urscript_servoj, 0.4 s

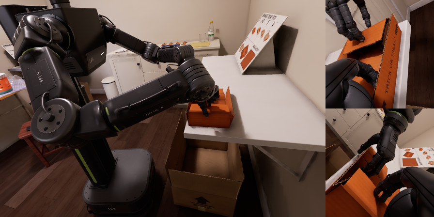R joints 36 48 -29 89 92 -68 -64, 550 -240 882, 24 13 -96, 22 96 18, 38, tips 12 15 104, 21 68 106, 5 63 106, -8 34 56, -17 33 50. L joints 55 7 -64 79 53 -64 -4, 528 -102 835, 0 2 -100, -46 89 1, 56, tips 11 -6 105, 20 -72 105, 7 -76 106, -8 -34 56, -17 -33 50. Torso joints 690. Base. Camera 461 -683 1169, -11 85 -52, 99 5 -13
servoj([0.6286, 0.8394, -0.5101, 1.5536, 1.6006, -1.1834, -1.1256]) # right
rq_move(135) # right
set_thumb([0.012, 0.015, 0.104]) # right
set_index([0.021, 0.068, 0.106]) # right
set_middle([0.005, 0.063, 0.106]) # right
set_ring([-0.008, 0.034, 0.056]) # right
set_little([-0.017, 0.033, 0.050]) # right
servoj([0.9521, 0.1292, -1.1186, 1.3708, 0.9170, -1.1095, -0.0661]) # left
rq_move(78) # left
set_thumb([0.011, -0.006, 0.105]) # left
set_index([0.020, -0.072, 0.105]) # left
set_middle([0.007, -0.076, 0.106]) # left
set_ring([-0.008, -0.034, 0.056]) # left
set_little([-0.017, -0.033, 0.050]) # left
set_torso([0.690])
set_base([0.000, 0.000, 0.0000])

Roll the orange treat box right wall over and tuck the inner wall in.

servoj([0.4795, 0.8305, -0.3640, 1.5023, 1.8002, -1.1028, -1.2670]) # right
rq_move(138) # right
set_thumb([0.013, 0.012, 0.104]) # right
set_index([0.020, 0.057, 0.104]) # right
set_middle([0.006, 0.066, 0.106]) # right
set_ring([-0.009, 0.034, 0.056]) # right
servoj([0.9555, 0.0967, -1.1297, 1.2912, 0.9431, -1.1186, -0.0997]) # left
rq_move(83) # left
set_thumb([0.011, -0.008, 0.105]) # left
set_index([0.020, -0.071, 0.106]) # left
set_middle([0.006, -0.077, 0.107]) # left
set_ring([-0.009, -0.034, 0.055]) # left
set_little([-0.017, -0.033, 0.051]) # left
set_base([0.000, 0.000, -0.0001])
